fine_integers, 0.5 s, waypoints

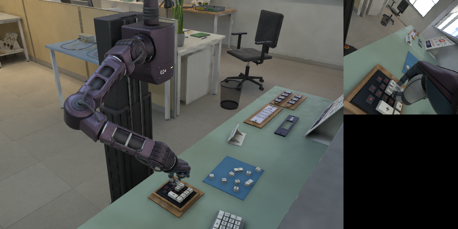R 341 -274 832, 1 3 -100, 17 99 4, 6, tips 13 26 105, 13 51 105, 6 37 59, -9 34 53, -18 33 47. Base. Camera 735 -940 1502, -47 75 -47, 85 53 1
34104,-27359,83237,2654,31195,555,571,1297,2572,10459,1298,5085,10545,572,3721,5918,-877,3413,5270,-1831,3281,4743,0,0,0

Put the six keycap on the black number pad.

33730,-28377,81555,2533,31249,507,0,1340,2935,10370,1312,4773,10460,565,3705,5981,-886,3419,5252,-1767,3281,4794,1,-2,0
